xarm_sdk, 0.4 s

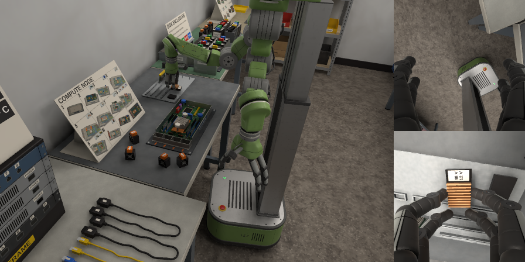R 502 -205 50, 0 -9 -100, 6 99 -9, 31, tips 18 -24 147, 18 24 147, -18 16 145, -18 -18 145. L 115 607 179, 0 0 -100, 81 -58 0, 126, tips 18 74 147, 18 -74 147, -18 -74 147, -18 74 147. Base. Camera 197 1362 863, 8 -81 -58, -99 -13 4
right.set_servo_cartesian([502.3, -205.0, 49.8, -175.0, 0.3, 176.5])
right.set_gripper_position(212)
right.move_thumb(18.5, -23.7, 146.8)
right.move_index(18.4, 23.7, 147.2)
right.move_middle(-18.4, 16.5, 145.2)
right.move_ring(-18.4, -18.3, 145.1)
left.set_servo_cartesian([114.9, 607.1, 179.2, 179.8, 0.1, 54.4])
left.set_gripper_position(850)
left.move_thumb(18.4, 74.0, 146.6)
left.move_index(18.4, -74.1, 146.5)
left.move_middle(-18.4, -74.1, 146.5)
left.move_ring(-18.4, 74.1, 146.5)
base.move(0.0, 0.0, 0.0)

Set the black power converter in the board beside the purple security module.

right.set_servo_cartesian([498.2, -195.1, 88.9, -175.4, 0.0, 180.0])
right.set_gripper_position(109)
right.move_thumb(18.5, -17.7, 145.8)
right.move_index(18.4, 14.9, 145.2)
right.move_middle(-18.4, 15.3, 145.0)
right.move_ring(-18.4, -17.0, 145.3)
left.set_servo_cartesian([114.8, 607.3, 179.1, 179.7, 0.0, 54.4])
base.move(-0.1, 0.0, 0.0)
